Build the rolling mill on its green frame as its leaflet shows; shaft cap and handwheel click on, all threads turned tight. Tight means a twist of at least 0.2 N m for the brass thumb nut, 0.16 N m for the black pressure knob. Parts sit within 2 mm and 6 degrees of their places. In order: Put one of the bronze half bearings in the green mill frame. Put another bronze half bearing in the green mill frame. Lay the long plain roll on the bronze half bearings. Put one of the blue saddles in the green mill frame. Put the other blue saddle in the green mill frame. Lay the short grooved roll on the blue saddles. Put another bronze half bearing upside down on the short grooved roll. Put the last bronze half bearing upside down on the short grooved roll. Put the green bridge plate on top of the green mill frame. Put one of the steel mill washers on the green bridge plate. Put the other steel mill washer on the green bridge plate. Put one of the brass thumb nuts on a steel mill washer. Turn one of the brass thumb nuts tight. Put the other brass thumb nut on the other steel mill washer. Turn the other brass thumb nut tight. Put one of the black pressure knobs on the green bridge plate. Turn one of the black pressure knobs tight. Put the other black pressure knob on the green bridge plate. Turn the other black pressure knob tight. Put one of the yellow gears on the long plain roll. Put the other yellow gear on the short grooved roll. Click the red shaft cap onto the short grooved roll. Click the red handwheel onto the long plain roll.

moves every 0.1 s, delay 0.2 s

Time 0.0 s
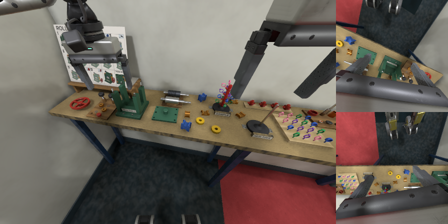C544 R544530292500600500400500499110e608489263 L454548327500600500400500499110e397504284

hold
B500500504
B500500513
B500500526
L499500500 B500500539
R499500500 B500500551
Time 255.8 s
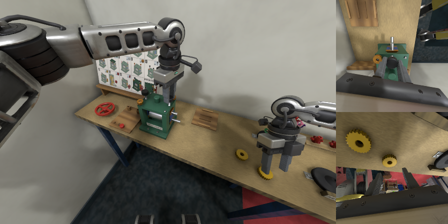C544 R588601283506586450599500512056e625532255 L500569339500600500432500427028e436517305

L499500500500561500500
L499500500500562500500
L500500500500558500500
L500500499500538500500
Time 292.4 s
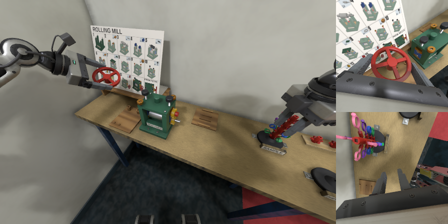C544 R590573305500600500501500400031e628531245 L440555359557559557539542418103e377545265

L561496480507501511500
L560496480506501511500
L560496481506502511500
L560496481506502511500
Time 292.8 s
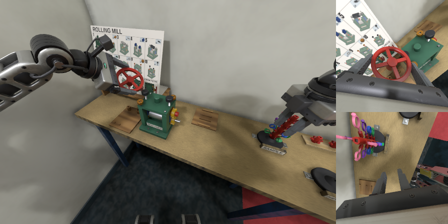C544 R590573305500600500501500400031e628531245 L466554350548561563529556423103e383545274

L560496481506501511500
L560496480505501512500
L561496480505502512500
L560499480505502513500
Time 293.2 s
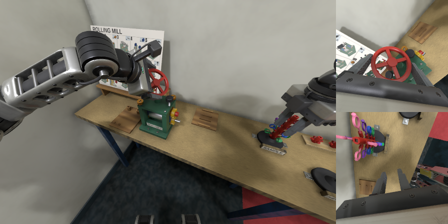C544 R590573305500600500501500400031e628531245 L492552342539563567518566427103e401544292

L557504481505501514500
L548516484505499516500e567482513
L536531487505497519500e558475507
L519548492504495521500e551471500
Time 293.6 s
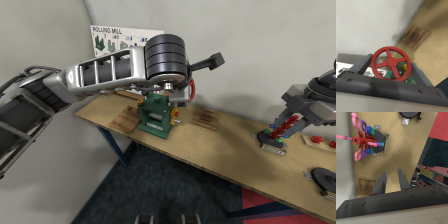C544 R590573305500600500501500400031e628531245 L516553334527565571502574432103e429537305

Re500501500 L505558497503493522500e545481497
L497561500503492521500e542504495
L495559499502492520500e539518493
L495552498501493517500e535525491
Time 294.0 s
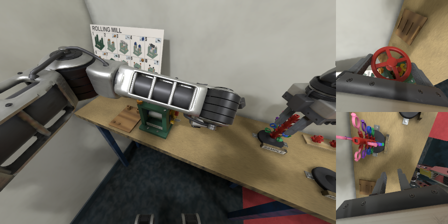C544 R590572305500600500501500400031e627531245 L523574331499564577484576437103e452527306

L497539499500494513500
L498526499500496509500
L499516499500498505500
L500507500500500502500
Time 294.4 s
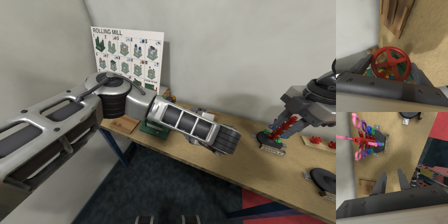C544 R590574305500600500501500400031e628531245 L522595331477560577474572436103e466537302

L499503500500500501500
hold
hold
hold
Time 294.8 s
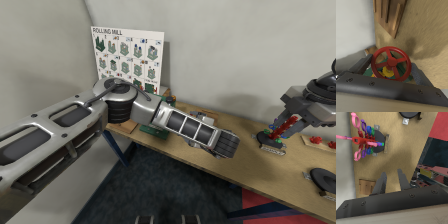C544 R590574305500600500501500400031e628531245 L521598331474559576472571436103e469540301

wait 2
L496499502
L492499503
L490500504
L492500503
hold
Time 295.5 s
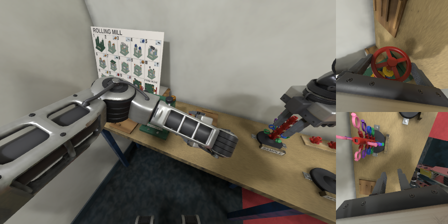C544 R590574305500600500501500400031e628531245 L520598332474559576472571436103e468539302

hold
hold
L497500501
L493500503
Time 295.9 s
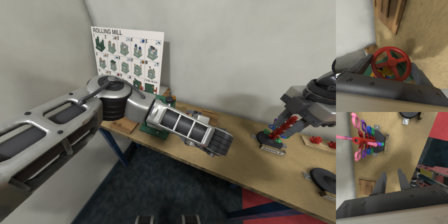C544 R590574305500600500501500400031e628531245 L518598332474559576472571436103e466539302

L491499504
L491499504
L492500504
L492500503
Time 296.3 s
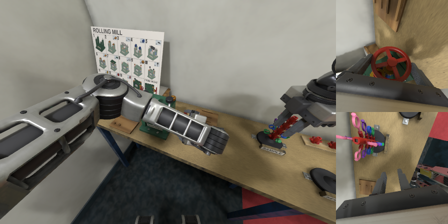C544 R590574305500600500501500400031e628531245 L515598334474559576472571436103e464538303

L491499503
L491499504
L490500505
L487500506
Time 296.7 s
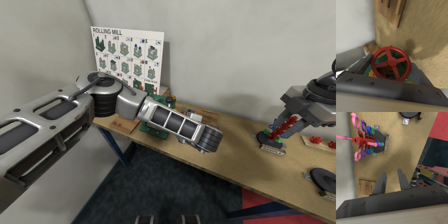C544 R590574305500600500501500400031e627531245 L512598335475559576472571436103e460538304

L484500508
R498500501 L481500509
L480500509
hold
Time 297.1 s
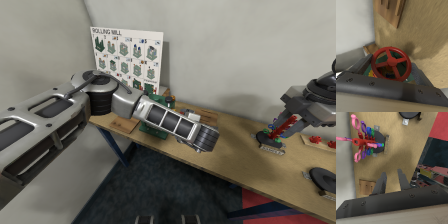C544 R590574305500600500501500400031e627531245 L511598335478561576471571436103e457537305

L485500508
hold
R499499500
L484500509
L482500510
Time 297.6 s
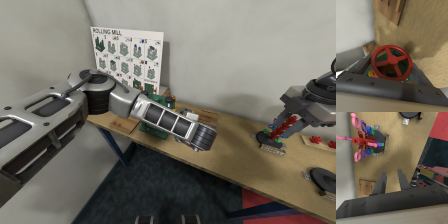C544 R590574305500600500501500400031e627531245 L510598335478561576472571435102e456537305

L482500510
hold
hold
hold
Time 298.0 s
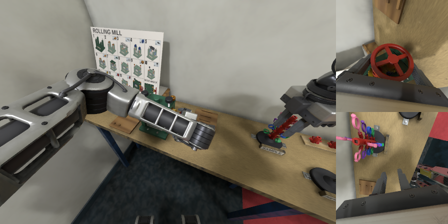C544 R590574305500600500501500400031e627531245 L509598336478561576472571435102e455536306

L489501507
L493501505
L497501503
L501501501
L504500500
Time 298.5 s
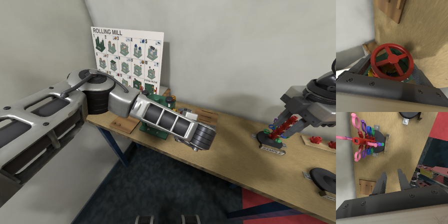C544 R590574305500600500501500400031e627531245 L509598336477560576472571435101e456537305

L507500498
L507501498
hold
hold
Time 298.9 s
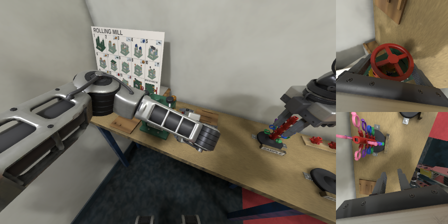C544 R590574305500600500501500400031e628531245 L511598335474559576472571436101e459537305

hold
L498500501
L495500502
L493500504
L493500504
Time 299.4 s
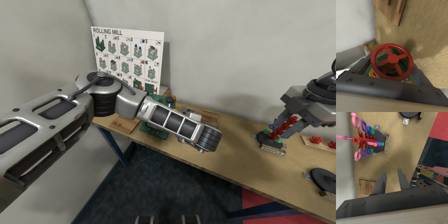C544 R590574305500600500501500400031e628531245 L511598335474559577472571436101e460537304

hold
L497501502500499501510
hold
hold
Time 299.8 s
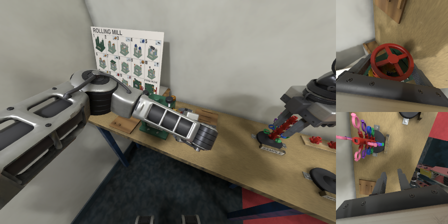C544 R590574305500600500501500400031e628531245 L509598336475560576472571435101e457537305

hold
L501500499
L504500498
L506500497
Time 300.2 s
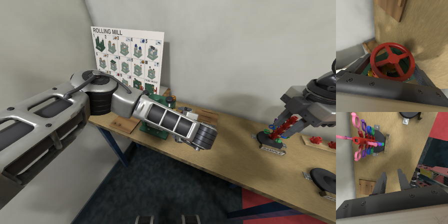C544 R590574305500600500501500400031e628531245 L509598336474559576472571435110e457537305

L508500497
L507500497
L504500498
L502500499500500500480
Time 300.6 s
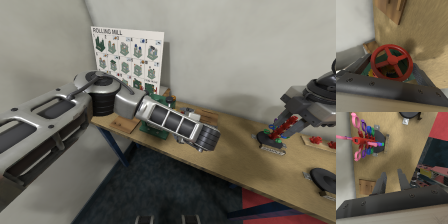C544 R590574305500600500501500400031e628531245 L511598335474559576472571435110e460537304

hold
L500500500
hold
hold
